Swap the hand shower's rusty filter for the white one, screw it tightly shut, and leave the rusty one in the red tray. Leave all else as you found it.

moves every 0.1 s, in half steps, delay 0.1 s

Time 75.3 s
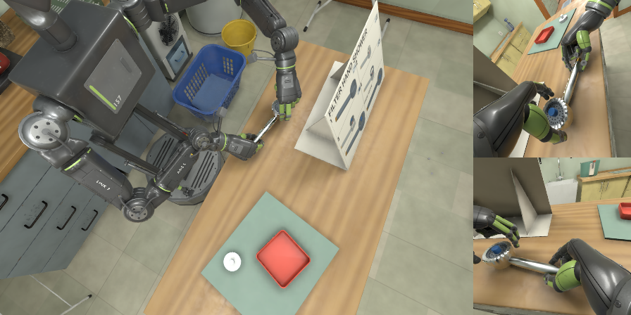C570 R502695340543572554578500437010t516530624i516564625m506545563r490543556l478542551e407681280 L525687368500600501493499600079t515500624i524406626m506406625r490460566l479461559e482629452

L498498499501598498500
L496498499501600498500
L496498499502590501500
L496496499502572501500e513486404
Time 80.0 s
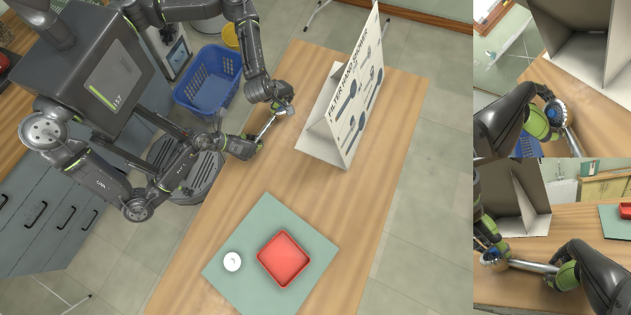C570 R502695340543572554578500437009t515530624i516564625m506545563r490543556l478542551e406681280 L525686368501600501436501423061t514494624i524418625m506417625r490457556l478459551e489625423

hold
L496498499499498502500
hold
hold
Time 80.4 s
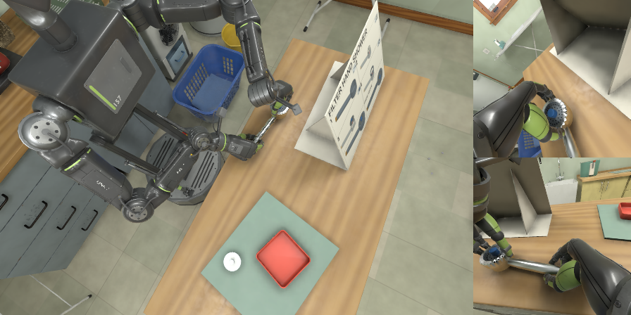C570 R502695340543572554578500437009t515530624i516564625m506545563r490543556l478542551e406681280 L525686368500600501443501418061t514494624i524418625m506417625r490457556l478459551e490624419

Lt503473497i499514498m500514497
Lt501492500i500504500m500504500
Lt500501500i500499500m500499500
Lt500503500i500497500m500497500
L496498499t500505500i499494500m500496500
Lt500508500i499489500m500490500r500500503l500501501
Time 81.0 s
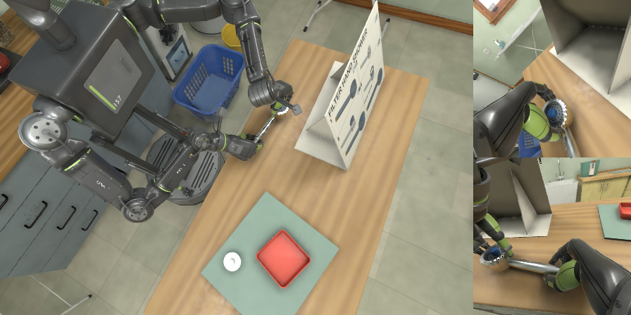C570 R502695340543572554578500437009t515530624i516564625m506545563r490543556l478542551e406681280 L525686368500600500443500418066t514496624i524415625m506414626r490457556l478459551e490624419

Lt500505500m500490500r500502506l501502505
Lt501501500i500496500m500495500r500501504l501501504
L497498501501506498500m500501500r500502506l500501503
L498498499501528498500r500502504l500500502
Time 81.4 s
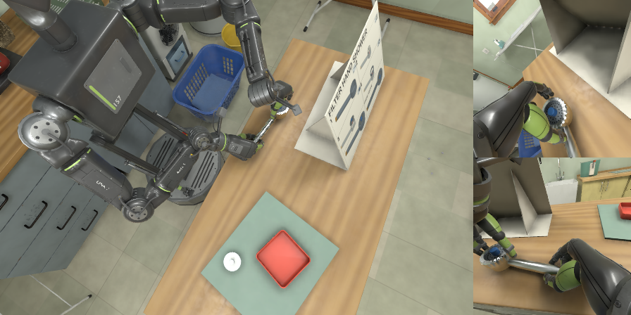C570 R502695340543572554578500438009t515530624i516564625m506545563r490543556l478542551e406681280 L525686368500600500443500418083t514502624i523405625m506404626r490458561l479460555e490624419

L500496500500554500500t500499500i500501500e498484539
L499496502500578500500r500500502l501500502
L498498499500594500500
L498498499500598500500l500500502e485490581
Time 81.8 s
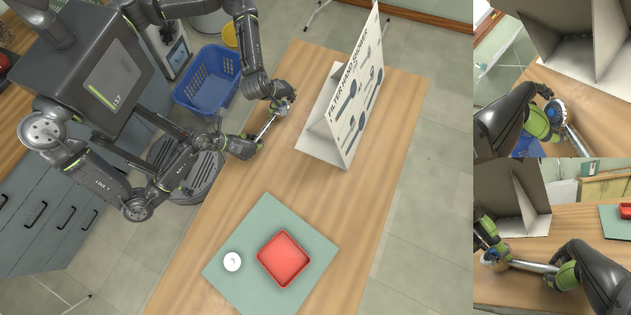C570 R502695340544572554578500438009t515530624i516564625m506545563r490543556l478542551e406681280 L525686368500600500416500445080t515501624i523406626m506406626r490460565l479460557e489621427

L498496499498600499500l500500502
L496496499498600499500e476492578
L498496499498598499500
L498496499498590499500
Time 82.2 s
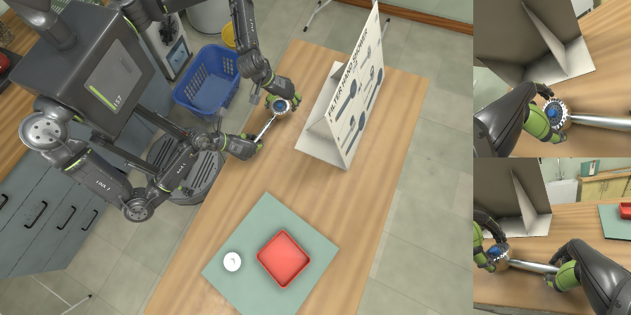C570 R502695340543572554578500438009t515530624i516564625m506545563r490543556l478542551e407682280 L525687368500600501402499518079t515500624i523406625m506406626r490460566l479461559e485619445

L498496499498578499500e487488529
L498498499500572500500
Rt503509498i501490497 L501496498499566497500
L500498500498562499500
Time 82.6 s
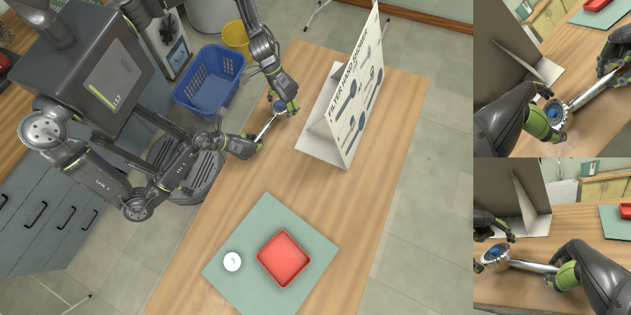C570 R503694340544572554578500438009t515530624i516564625m506545563r490543556l478542551e406681280 L525686368500600501432499573079t515500624i523406625m506406626r490460566l479461559e482617454

L500494500500560500500
L498496499501564498500e507538492
L496498499501570498500e507556483
L496498499500574500500e512560468
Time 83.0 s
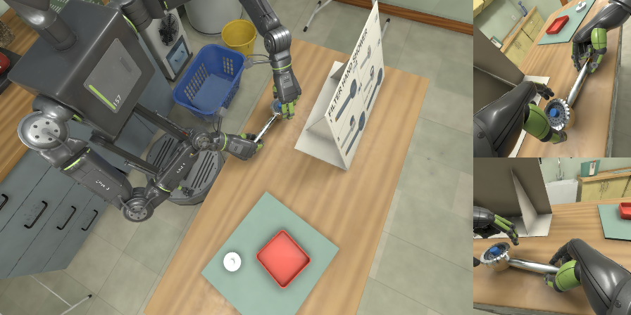C570 R502695340543572554578500438010t515530624i515564625m506545563r490543556l478542551e406681280 L525686368500600501473499596079t515500624i523406625m506406626r490460566l479461559e482622453

L498498499500586500500
L497500501500598500500
L496500499500602500500
L496498499501596498500
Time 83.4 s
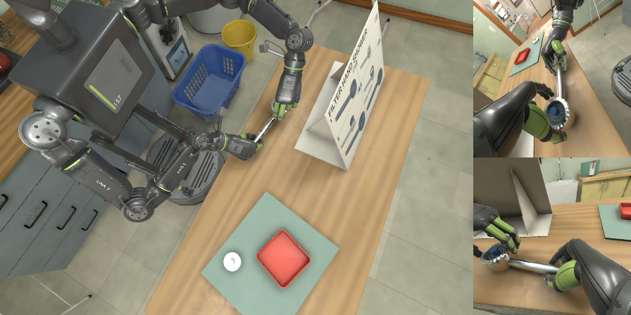C570 R502695340543572554578500438010t516530624i515564625m506545563r490543556l478542551e406681280 L525687368500600500537500593079t515500624i523406625m506406626r490460566l479461559e486632442

L496498499503580499500e517486398
L496496501503558499500
L497494501503530499500
L497498501503510499500
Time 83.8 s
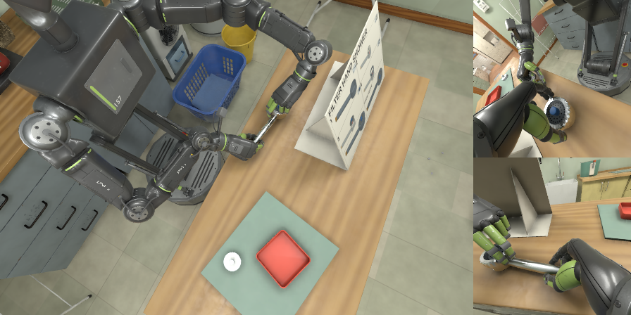C570 R502695340543572554578500438010t516530624i515564625m506545563r490543556l478542551e407682280 L525686368500600499583501556079t515500624i523406625m506406626r490460566l479461559e489631423

hold
hold
Lt500496500i500504500m500504500
hold
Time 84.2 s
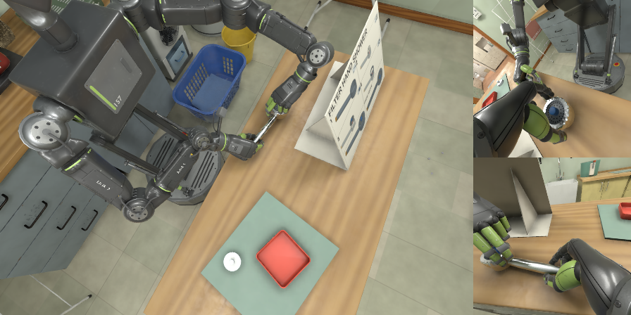C570 R502695340543572554578500438010t516530624i515564625m506545563r490543556l478542551e407681280 L525686368500600500586500552079t515500624i523406625m506406626r490460566l479461559e489631421

Lt500496500i500504500m500504500
Lt500496500i500504500m500505500
Lt500496500i500505500m500505500
Lt500496500i500505500m500505500
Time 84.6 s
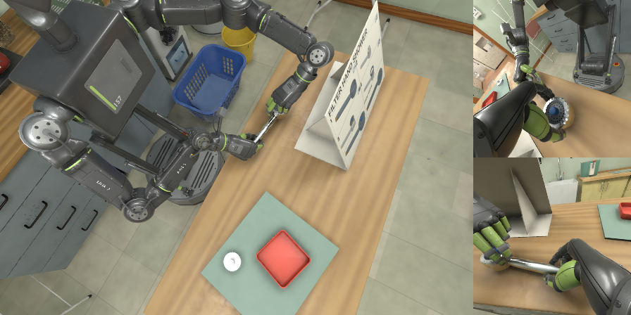C570 R502695340543572554578500438010t516530624i515564625m506545563r490543556l478542551e407681280 L525687368500600500585500552068t515495624i523412625m506412626r490460566l479461559e489631421

Lt500501500i501500500m500505500
Lt500492500i500504500m500504499
Lt501477499i499510500m500510498r500500497l500500498
Lt502463494i498517498m500516496
L498496499500492500500t502462493i499517498m500517496r500500497l501500497
L496496499500470500500t502462493i499519498m500519496r500500497
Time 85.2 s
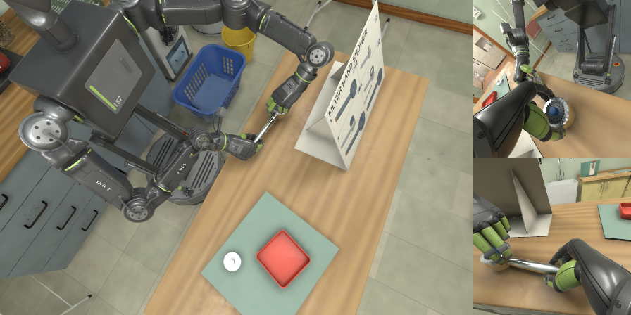C570 R502695340543572554578500438010t516530624i515564625m506545563r490543556l478542551e407681280 L525687368500600501585500552063t515493625i524415625m506415625r490460564l478461558e489631421

L496496499500444500500r500500497l501499498
L498496499498420499500r500500497l500500498e486496592
L498496499498406499500t504462492m499519496r500500497l500500498
L496496499498400499500
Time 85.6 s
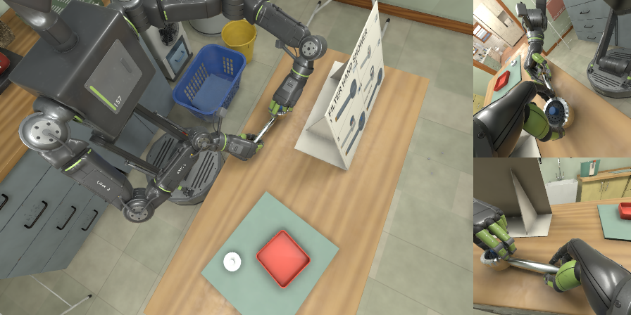C570 R502695340543572554578500438010t516530624i515564625m506545563r490543556l478542551e406681280 L525687368500600501558499581062t514493625i525415625m507416625r490460561l479460555e488631435

L497496497498404499500r500499497l500499498e474478578
L495494496497418501500e482454551
Re501500503 L495494494498430499500e490434526
L497496497500434500500i498518498r499499499l500499499e492434512
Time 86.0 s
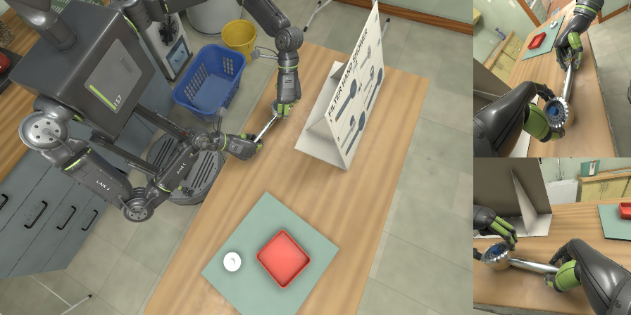C570 R502695340543572554578500438010t515530624i515564625m506545563r490543556l478542551e406681280 L525687368500600501492499600062t514493624i524416625m506416625r490459557l479459552e483625451

L496496499500438500500
L497496497500442500500
L497496497500444500500t505462493r500498499l500500499
L497496497501440498500
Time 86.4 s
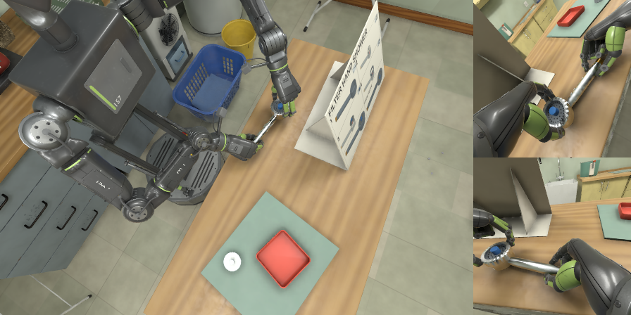C570 R502695340543572554578500437010t515530624i515564625m506545563r490543556l478542551e406682280 L525687368499600501446499584062t514493624i524416625m506416625r490458557l478458552e481613453

L497496497501432498500
L497496495501428498500
L499496496500418500500
L499496496500406500500
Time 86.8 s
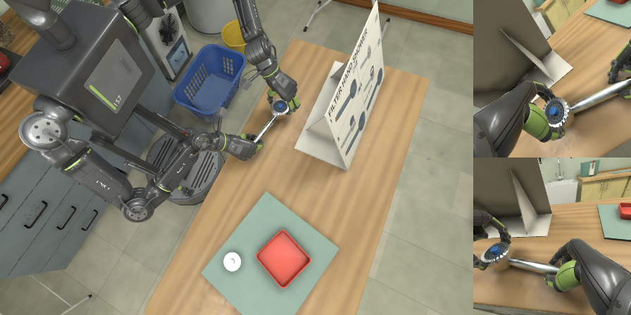C570 R502695340543572554578500437010t515530624i515564625m506545563r490543556l478542551e406682280 L525687368500600500412499548062t514493625i524415625m506416625r490457556l478459551e483612449

L499496497503400499500e525502418
L497498497503398499500
L497496497502398501500e518508407
L496498499502398501500
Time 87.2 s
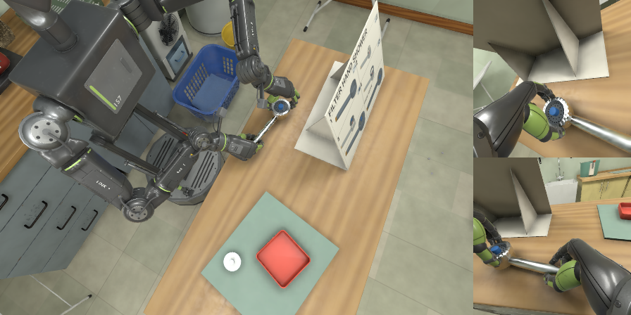C570 R502695340543572554578500437010t515530624i515564625m506545563r490543556l478542551e406682280 L525686368500600499403500476062t515493625i524415625m506415625r490457556l478459551e488614434

L496498499503412499500e507514423
L496498499502432501500
L496498501502458501500
L496498501502484501500
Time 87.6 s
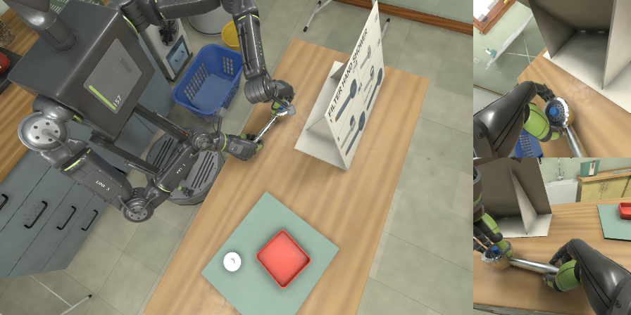C570 R502695340544572554578500437010t516530624i515564625m506545563r490543556l478542551e406681280 L525686368500600499438500422062t515493625i524415625m506416625r490457556l478459551e489617419

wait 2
Rt502510497 Lt502477497i499512499m500511498
Lt500496500i500502500m500502500
Lt500502500i500498500m500498500
Lt500504500i500497500m500497500
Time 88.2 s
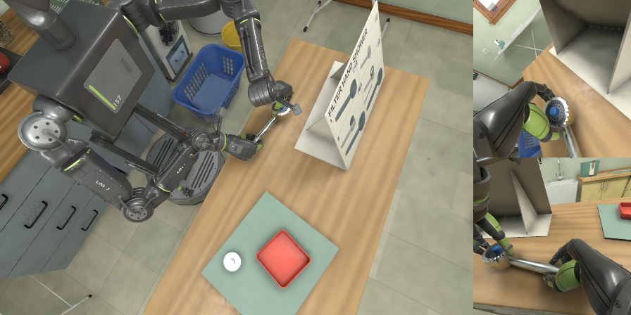C570 R502695340543572554578500437009t516530624i515564625m506545563r490543556l478542551e406681280 L525686368500600500443500418063t516493624i524415625m506415625r490457556l478459551e489617417

Lt500508500i500493500m500493500r500501501l500501501
Lt499508500i500490500m500490500r500501502
Lt499504500i500494500m500494500r500502506l501502505
Lt499500500i499500500m500499500r500501504l501501504
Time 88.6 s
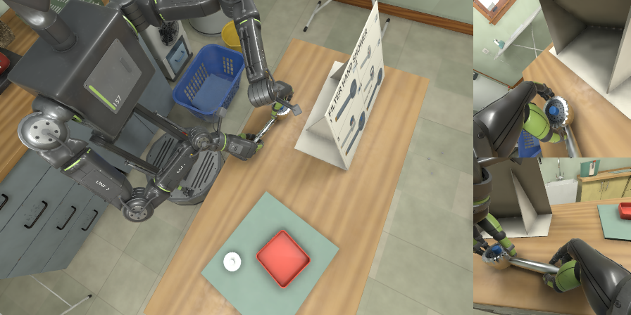C570 R502695340544572554578500437009t516530624i515564625m506545563r490543556l478542551e406681280 L525686368500600500443500418080t516501625i524406625m506407626r490458557l478459551e489617417

L500496500500510500500t500498500r500501506
L500496500500534500500r500501505l500500502
L497496501501558498500t500499500r500502503e498484541
L497498501501582498500r500500502l500500502
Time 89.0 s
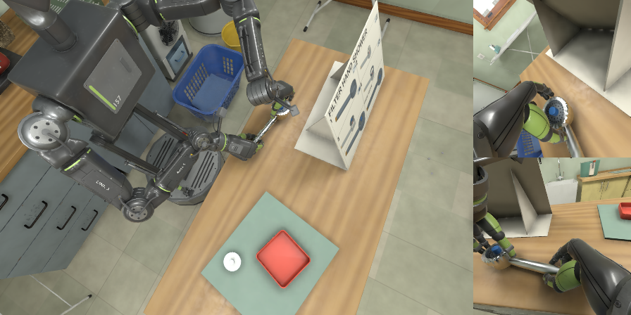C570 R502695340544572554578500437009t516530624i515564625m506545563r490543556l478542551e406681280 L525686368500600500434500425080t515501625i523406625m506406626r490459564l478461556e489617420

L498496499500596500500r500500501e490486579
Rt501510498 L498496499500600500500l501500502
L496496499500602500500e480492584
L496498499500602500500
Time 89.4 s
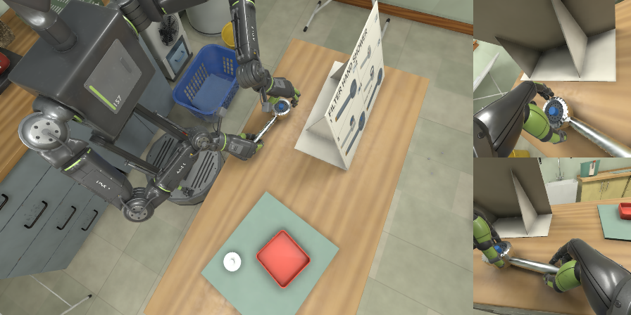C570 R502695340544572554578500437010t516530624i515564625m506545563r490543556l478542551e406681280 L525686368500600501401500484079t515500625i523406625m506406626r490460566l478461558e487614435

L498496499498596499500l500500501e477498568
R498496499 L498498499498586499500
L498496499498576499500e488488526
L498498499498568499500
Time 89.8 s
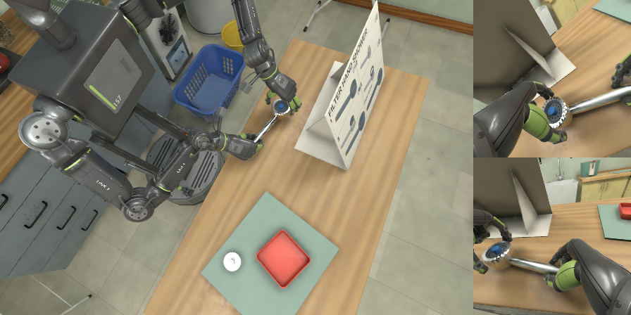C570 R502695340544572554578500437010t516530624i515564625m506545563r490543556l478542551e406681280 L525686368500600501415499553079t515500625i523406625m506406626r490460566l479461559e483613450

L500496500498560499500
L500496500500556500500
L500496500500556500500e503540503
L498496499501562498500e506566502
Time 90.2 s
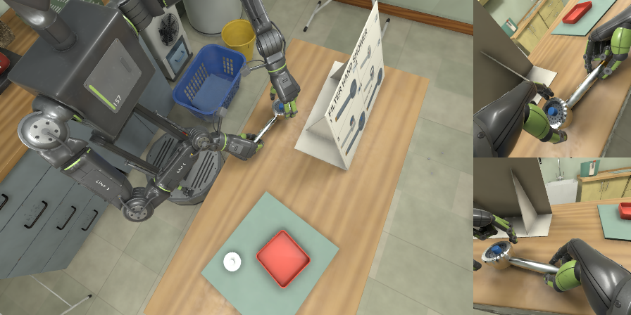C570 R502695340543572554578500437010t516530624i515564625m506545563r490543556l478542551e406681280 L525686368500600501450499586079t515500625i523406625m506406626r490460566l479461559e482612452

Re500498500 L496498501501568498500e506576494
L498498499498572499500e509570478
L498500499500584500500
L498498499501596498500
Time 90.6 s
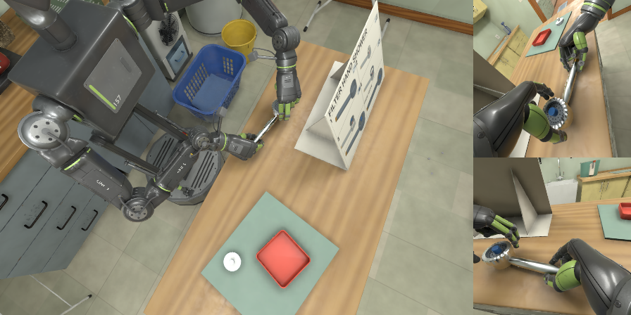C570 R502695340544572554578500437009t516530624i515564625m506545563r490543556l478542551e406682280 L525686368500600501490499600079t515500625i523406625m506406626r490460566l479461559e483627451

L496498499501602498500
L496500501502598501500
L496498499502584501500
L496496499501564498500e512490414
